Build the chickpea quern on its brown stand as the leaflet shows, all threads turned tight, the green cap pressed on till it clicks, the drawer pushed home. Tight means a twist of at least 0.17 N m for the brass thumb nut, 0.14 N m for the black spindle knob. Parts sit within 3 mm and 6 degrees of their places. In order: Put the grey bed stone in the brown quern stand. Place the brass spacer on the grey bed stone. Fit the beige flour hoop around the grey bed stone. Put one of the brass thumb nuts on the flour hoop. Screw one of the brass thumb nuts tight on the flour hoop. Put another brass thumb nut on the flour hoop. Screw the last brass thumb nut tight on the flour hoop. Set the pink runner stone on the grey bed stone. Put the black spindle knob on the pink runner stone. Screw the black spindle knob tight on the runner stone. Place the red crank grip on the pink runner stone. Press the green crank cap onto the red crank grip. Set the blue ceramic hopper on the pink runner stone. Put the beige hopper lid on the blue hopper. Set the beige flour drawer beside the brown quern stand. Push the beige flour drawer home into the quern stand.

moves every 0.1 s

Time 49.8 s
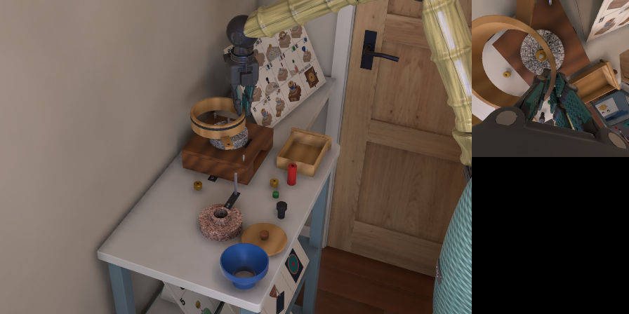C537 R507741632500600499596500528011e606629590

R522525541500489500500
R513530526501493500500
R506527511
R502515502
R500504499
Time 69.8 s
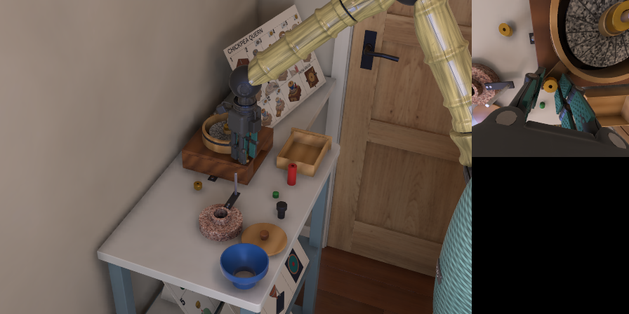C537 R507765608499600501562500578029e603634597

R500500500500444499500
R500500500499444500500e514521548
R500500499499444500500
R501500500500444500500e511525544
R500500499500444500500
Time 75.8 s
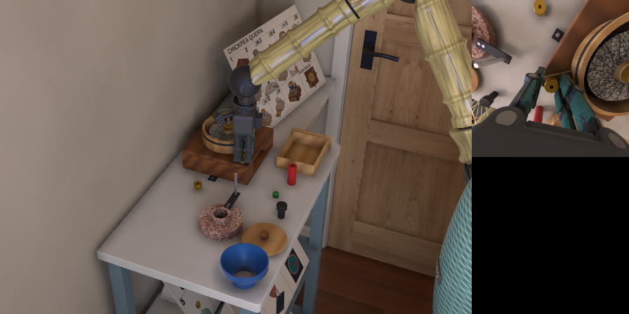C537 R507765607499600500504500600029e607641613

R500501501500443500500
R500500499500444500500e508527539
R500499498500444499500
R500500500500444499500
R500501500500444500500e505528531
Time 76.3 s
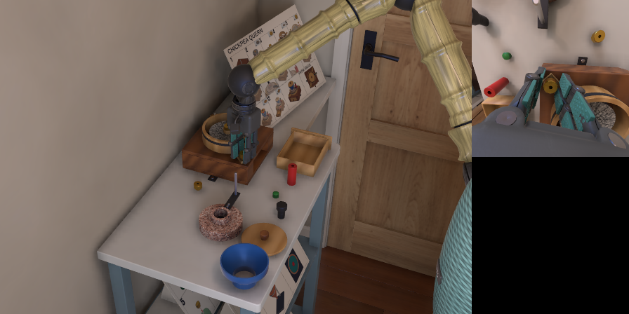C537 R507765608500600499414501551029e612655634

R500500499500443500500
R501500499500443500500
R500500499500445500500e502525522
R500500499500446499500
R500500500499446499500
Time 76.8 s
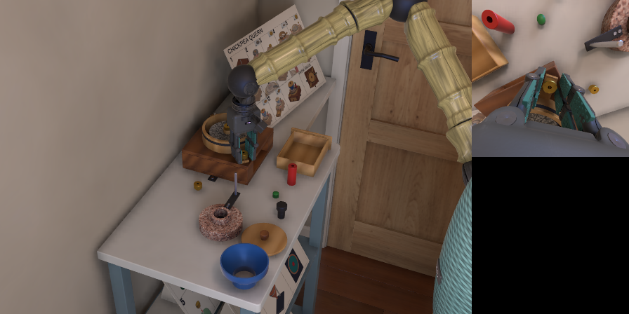C537 R507765608501600500413500451029e613668647

R500500499499446499471e501521515
R501500499500460500500
R500500499500482500500
R500500499
hold
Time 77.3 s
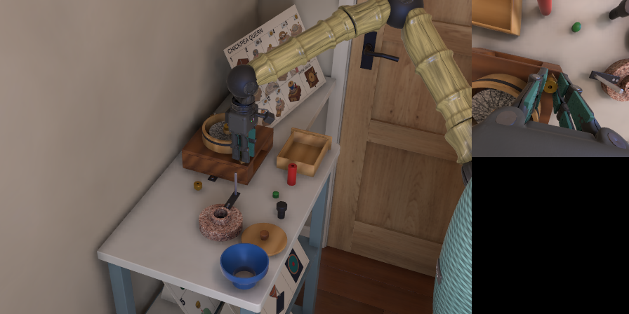C537 R507765608501600500453500412021e613674651

hold
R500500499500523500500
R500500499500546500500e500485490
R500500499500554500500
R500500499501554500500
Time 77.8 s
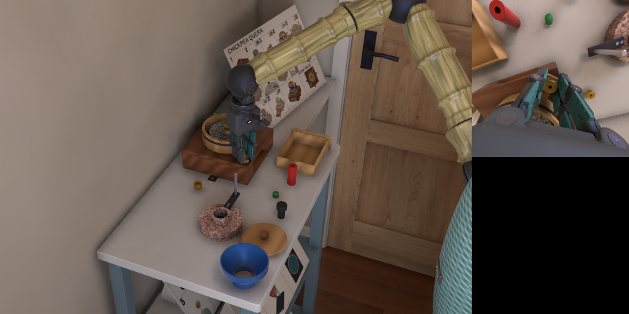C537 R507765608501600498410500457021e613669647

R500500499501555500500e499478482
R500500499501556500500
R500500499501556500500
R500500499501556500500e497474474
R500500499501557500500
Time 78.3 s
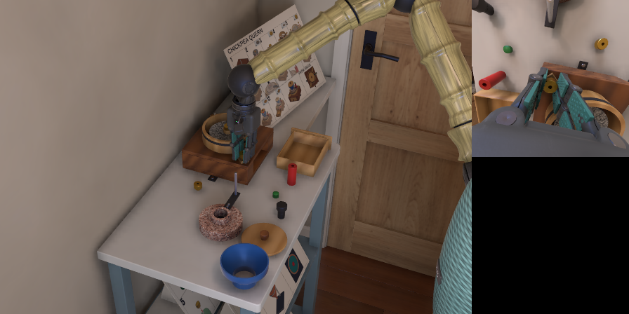C537 R507766608500600499418501557021e612656635

R501500499500557500500
R501500499501556500500e493472464
R501500498501556500500
R500500498501557500500
R500500498501557500500e488477455
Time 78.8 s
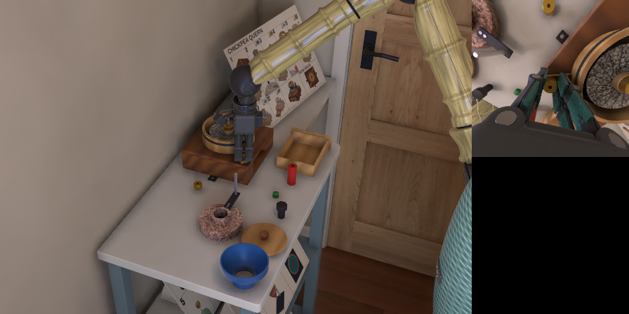C537 R507766608498600499511501599021e608642615

R500500498500557500500
R501500498500556500500
R501500498500556499500
R500500498501556499500e482488449
R500500498501557499500
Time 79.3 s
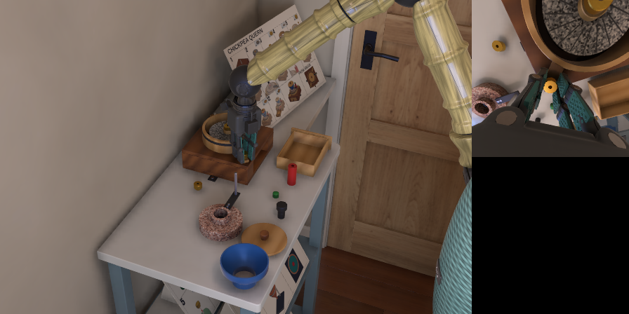C537 R507766608499600501592501539021e600633591

R500500498500557500500
R500500498500556500500
R500500498501556499500e479500450
R500500498501557499500
R500500498500555500510
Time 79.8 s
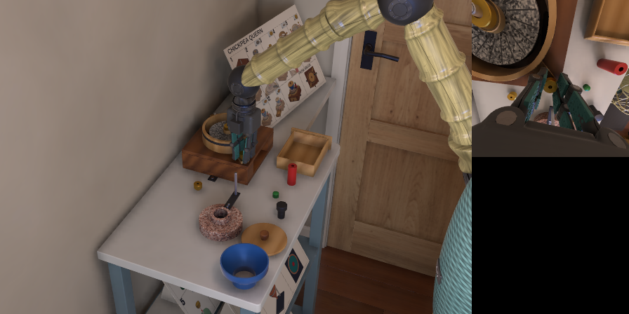C537 R507766608500600501579500438022e590632564

R500500498500537500508
R500500499501515499500
hold
R500500500500499500500
R501500499500482500500
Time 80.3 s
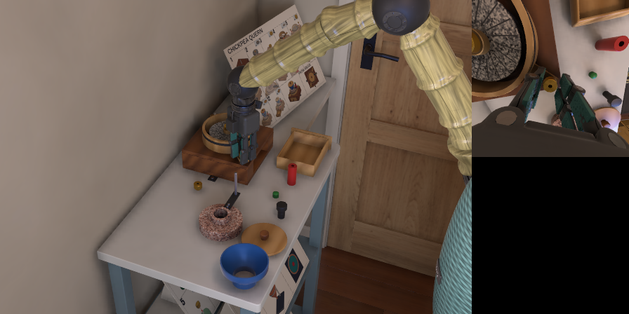C537 R506766608501600501562500422030e586633556

R501500499500461500500
R501500501500450500500e519494543
R500499501500448500500
R500499500500448500500
R499499499500448500500e517502546
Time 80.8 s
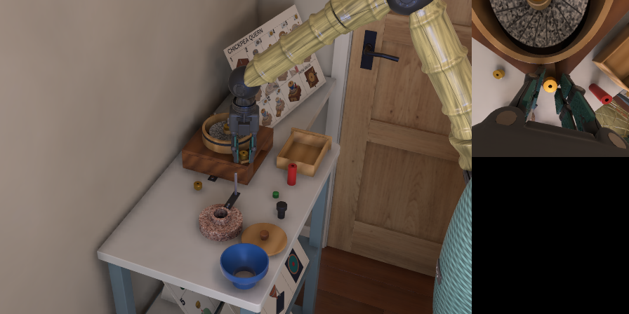C537 R507766608500600501600500507030e595631576

R500500500500449500500
R500500501500450500470
R500500500500466500500
R500500499500487500500
hold
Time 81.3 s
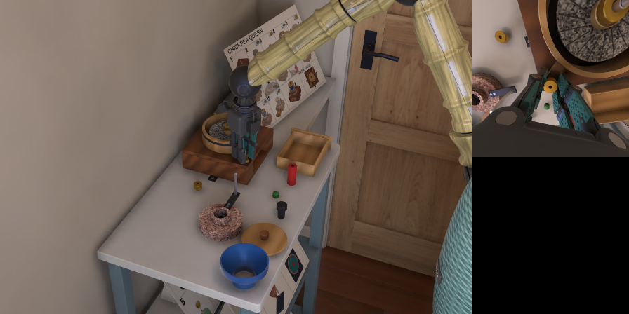C537 R507766608499600501578500562022e601633593

hold
R500500499500513500500e497499493
R500500499500528500500
R500500498500537500500
R500500499500538500500
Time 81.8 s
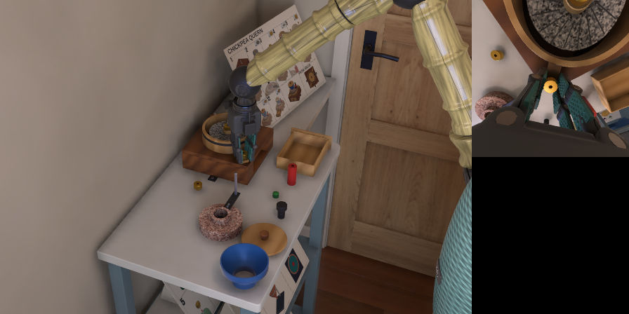C537 R507766608499600501597501526022e599632586

R500499499500527500500
hold
R500499499500503500500
hold
R500499499500502500500
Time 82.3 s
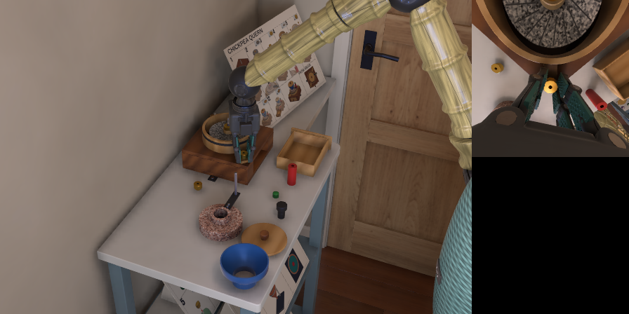C537 R507766608499600501599501510021e596631580

R500499499500518500500
R500499498500539500500
R500499498500551500500e483501458
R500499498501553500500
R500499498501537500500
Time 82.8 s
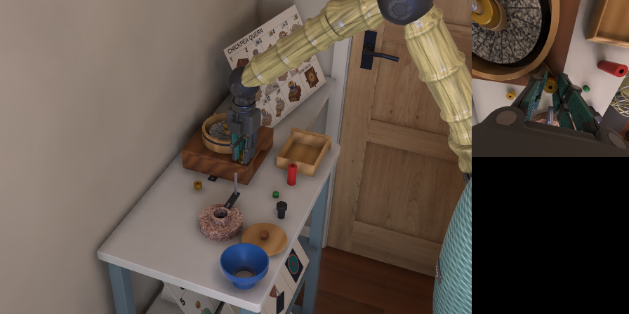C537 R507766608500600501583500444021e590632565

R500499498501517500500
R500498498500507500500
hold
R500498499500502500510
hold
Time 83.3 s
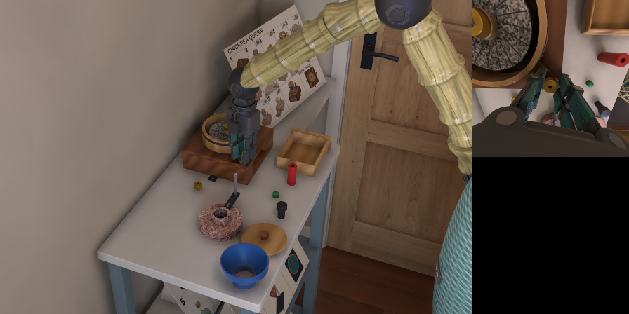C537 R507766608500600501578500437026e588632561

hold
hold
hold
hold
hold
R501489499
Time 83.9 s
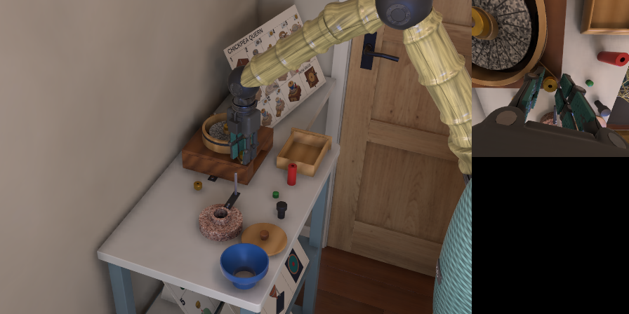C537 R507766608500600501577501437031e589632561

R500478499
R499472499500498500500
R497476498500495499511e511494502
R490486497500485499500
R482496495500474500500
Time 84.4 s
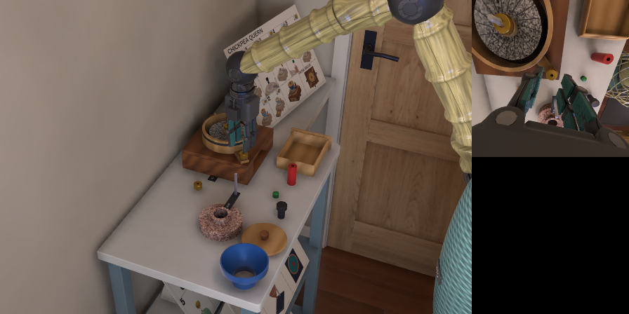C537 R505755607500600501581500442036e594629561

R476505493500466500500
R473510491499460500500
R472513491499458500500
R472515491500458500500
R471516490500458501500e485519535
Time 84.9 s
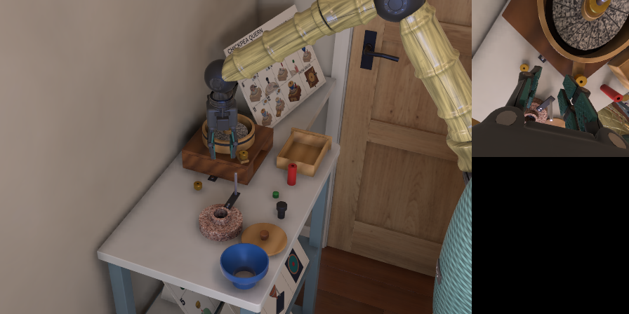C537 R492759603500600501600500508042e588636576

R471518490499458501500
R472519492499459500500
R474520492500461500500
R478518492500468501500
R485515494499478501500
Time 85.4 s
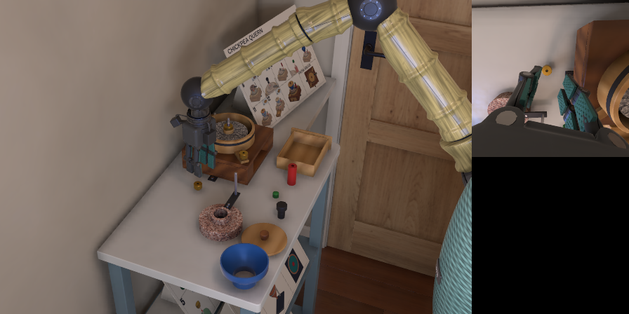C537 R477769599500600500567500574042e578648591

R493508497499489501500
R498503499500496501500
hold
hold
R501512499
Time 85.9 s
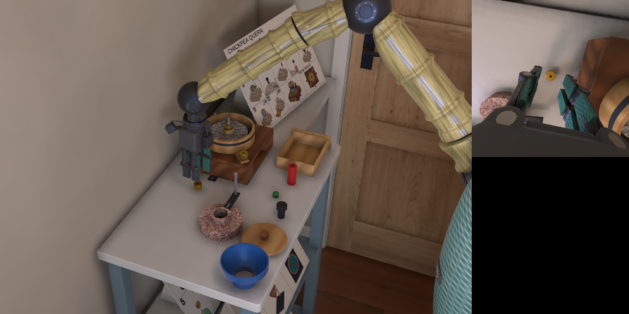C537 R474772598499600500555501584042e577650593

R501525499
R501529499
R500525499e491511504
R501514500
hold
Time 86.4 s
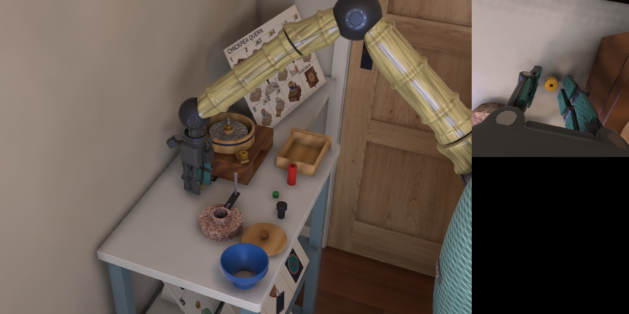C537 R474784597499600499555501584042e572655594

hold
R500499499
R500500499500500500460
R500500500500500500460
R500500500500500500461
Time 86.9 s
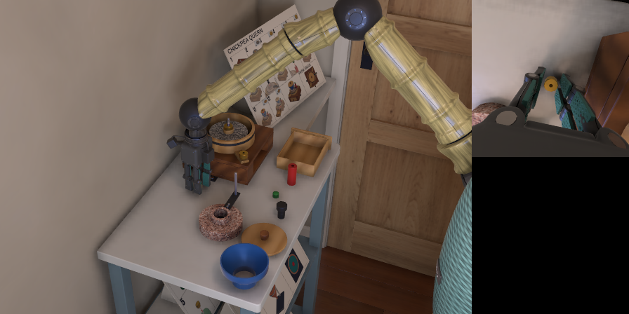C537 R474784597499600499555501584022e572655594

hold
hold
hold
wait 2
R500489500
R500476501500499500500
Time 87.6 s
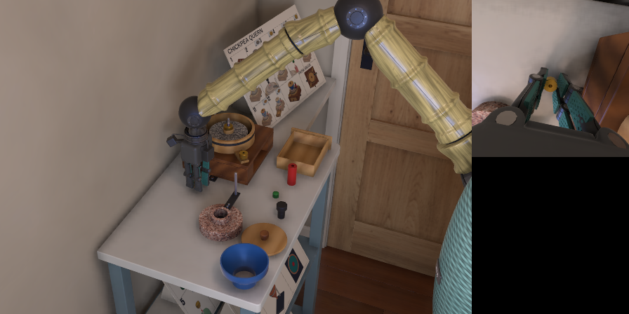C537 R474781598499600499555501584021e573655594

R502460506500498500500
R503450513500497500500
R505448525500494500500
R506452536500491500500e525492523
R507460546500489499500e523499530
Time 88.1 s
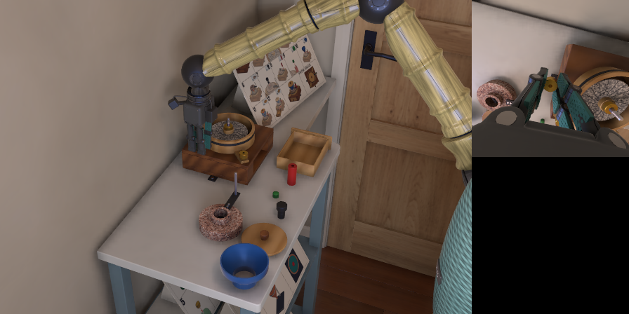C537 R476758608499600499547501588021e585647600

R508469553500488499500e520504532
R509479557500487500500e517508534
R510486559501486500500e515512534
R510494561501486500500
R510502561501486500500
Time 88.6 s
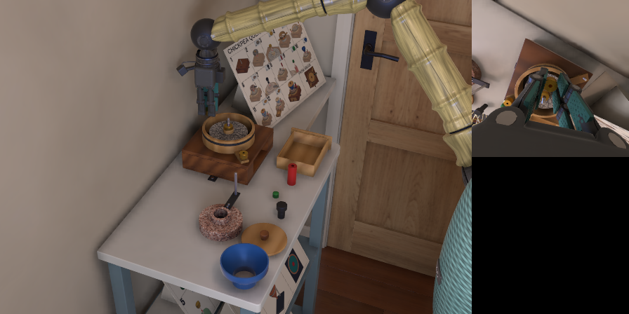C537 R482748642499600499521501598021e594652618

R509512558501486499500
R508520553501487499500
R506525537500491500500
R504525520500495500500e500516516
R502514507
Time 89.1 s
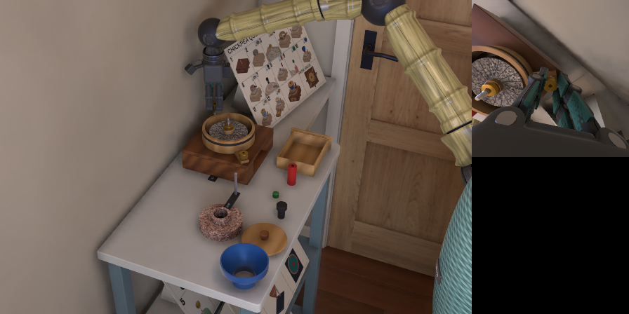C537 R485759663500600499504501600021e595663632

R500504500
R500499498501500501500
hold
R500499499
R500500499
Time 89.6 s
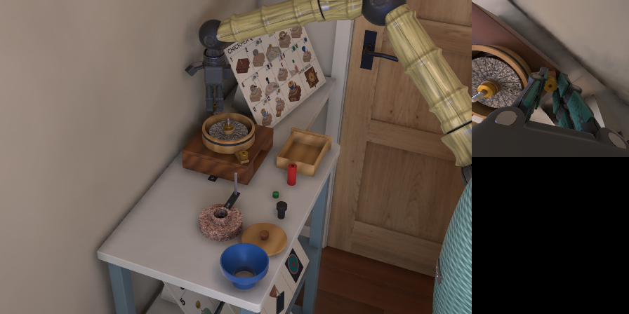C537 R485760663499600500504500600021e596664632

R500503499
R500506499
R500507500501495500500
R500505500501491500500
R501504499500489500500
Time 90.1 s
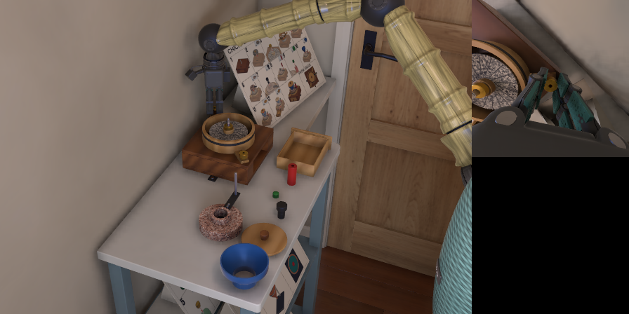C537 R485762663500600500495500600021e595665633

R501505499500488500500
R500505500500488500500
R500504499500490500500
R500502499500494500500
hold
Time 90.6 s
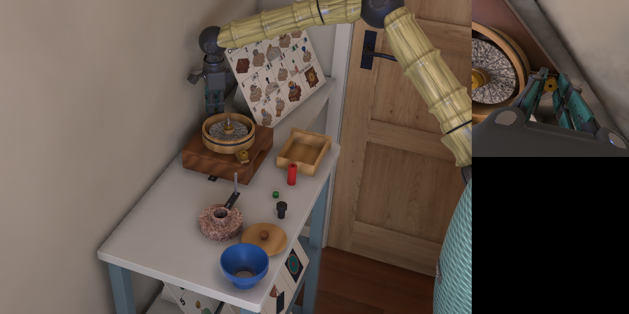C537 R485764663500600500479500598021e596667635

R500502499500499500500
hold
R500502499500503500500
R500502499500523500500
R500502499500544500500e492490485
R500502499500555500500
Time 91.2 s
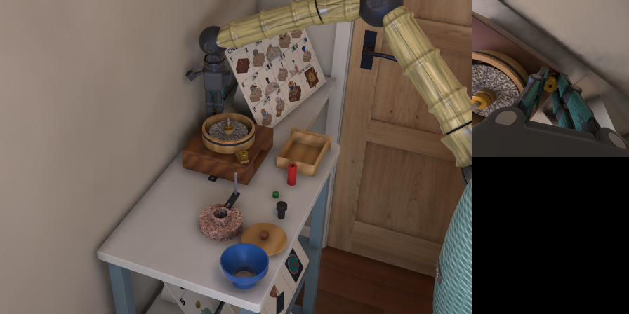C537 R485764663499600500521500598021e594665632

R500502499500557500500
R500502499500557500500
R500502499500557500500e484489473
R500502499500558500500
R500502499500558500500
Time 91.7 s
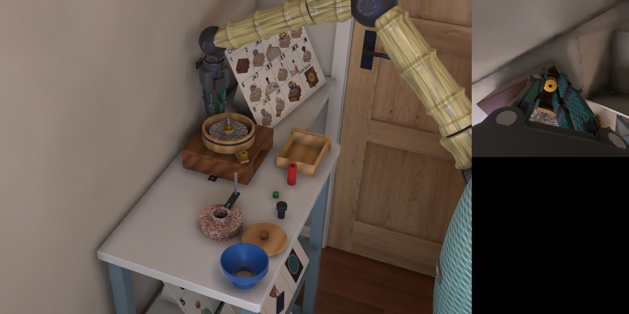C537 R485764663499600500596501529021e586658618

R500502499500557499500e481494471
R500502499500557499500
R500502499500557500500
R500502499501557499500e480500470
R500502499501557499500
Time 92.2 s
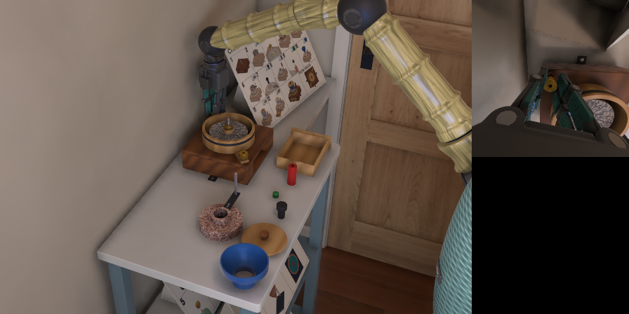C537 R485764663500600500573500431021e576656602

R500502499500554500510
R500502499500534500508
hold
R500500500501502499500
R500499500500497500500
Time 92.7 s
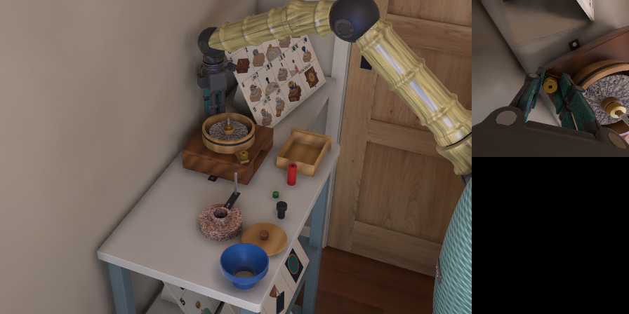C537 R485765663501600500540500408029e571657595

R500499499500477500500
R501499500500456500500
R501499500500446500500
R500500500500444500500e521500530
R500500499500444500500
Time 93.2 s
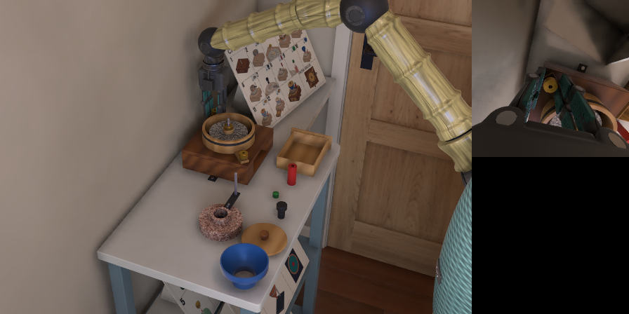C537 R485765663500600501596500471029e578656605

R500499499500444500500
R500499499500444500500
R500500500500444500500e519508532
R500500500500443500500
R501499500500444500500
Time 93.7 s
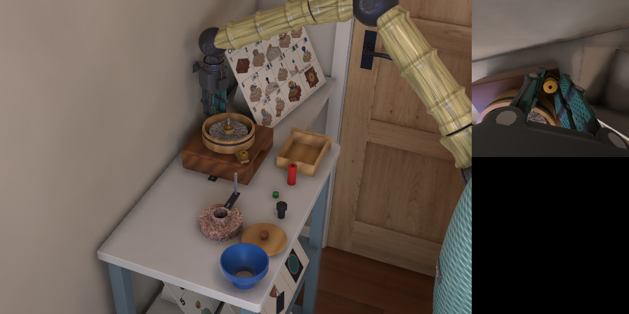C537 R485765663500600501572500570029e588659621

R500499499500444500500
R500499499500444500500e515515527
R500500500500444499500
R500500500500448500471
R500499499499467500500
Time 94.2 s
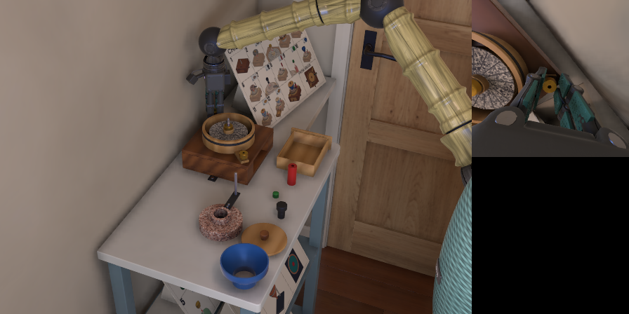C537 R485765663499600500481500598022e595666634

hold
hold
R500499499500504500500
R500499499500524500500e496494492
R500499499500545500500
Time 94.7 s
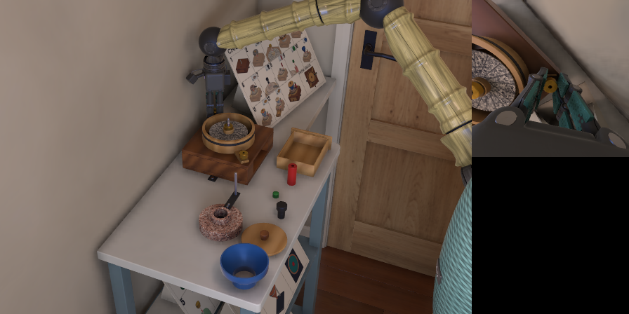C537 R485765663499600500501500600021e595666634

R500499499501555500500
R500499499501556500500e487486476
R500499499500556500500
R501499499500556500500
R501499499501556500500
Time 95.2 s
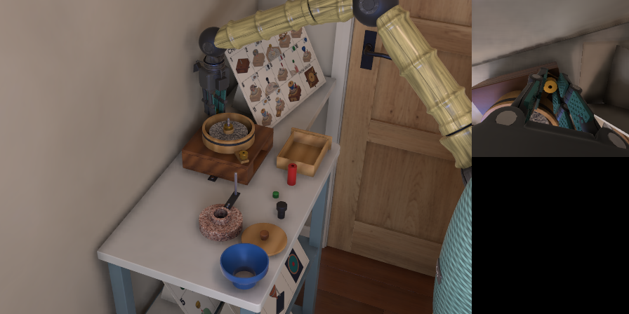C537 R485765663499600500588501548021e588659621

R500499499501557500500
R500499499500557500500e482494471
R500499499500556500500
R500499499501556499500
R500499499501556499500e480499471
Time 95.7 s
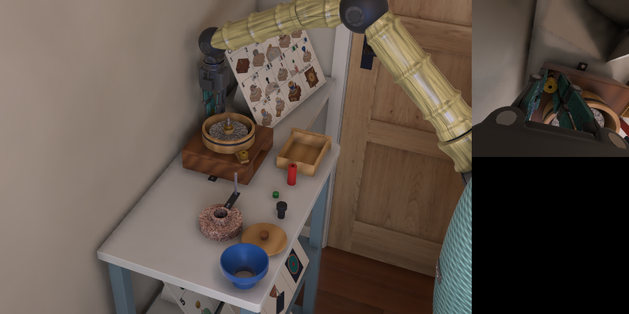C537 R485765663500600500590500456021e578656605

R500499499500556500500
R500499499500552500510
R500499499501533499508
hold
R501500500500501500500
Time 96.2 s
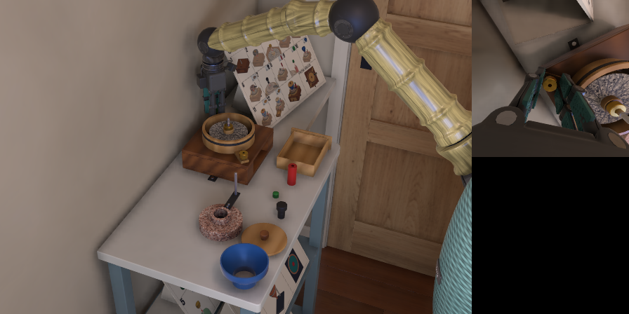C537 R485765663501600500539500408029e571657594

R501500501500496500500
R500500500500477500500
R500499499500455500500
R501499500500445500500e521498530
R501499500500444500500
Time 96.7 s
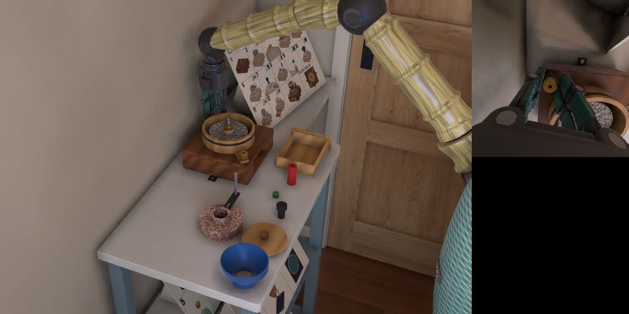C537 R485765663500600501582500443029e576656603

R500500499500444500500
R499499499500444500500
R500499499500444500500
R500500500499444500500e519509532
R500500500499444500500
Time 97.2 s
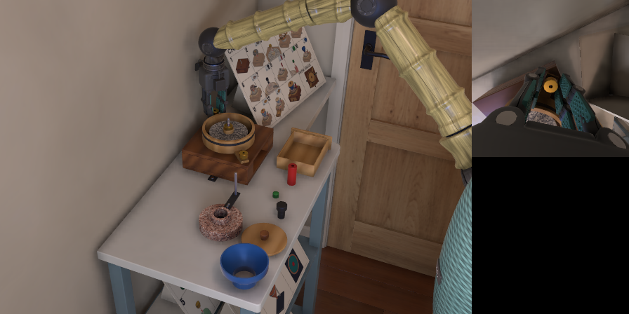C537 R485765663500600500585500552029e586658618

R500499500500444500500
R500499499500444500500e516513527
R500499498500444500500
R501500500500444500500
R500500500500447500470
